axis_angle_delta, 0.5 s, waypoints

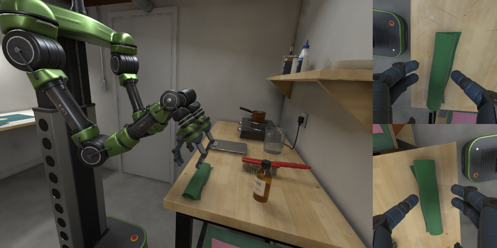R 580 -81 1015, 0 0 -100, -100 5 0, 51, tips 0 -35 145, 12 33 147, -12 33 147. L 582 59 1017, 1 0 -100, 100 3 1, 50, tips 0 34 146, 12 -33 147, -12 -33 147. Base. Camera 745 -630 1318, -30 92 -26, 95 32 4

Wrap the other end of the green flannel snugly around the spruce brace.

right position: -0.3 0.0 0.2; rotation: -0.19 0.95 -0.26 0.5; gripper: 5.1; thumb: 0.0 0.0 0.0; index: 0.0 0.0 0.0; middle: 0.0 0.1 0.0
left position: -0.4 0.0 0.1; rotation: 0.18 0.98 -0.09 0.5; gripper: 5.1; index: 0.0 0.0 0.0; middle: 0.0 0.0 0.0
base: 0.0 0.0 0.0
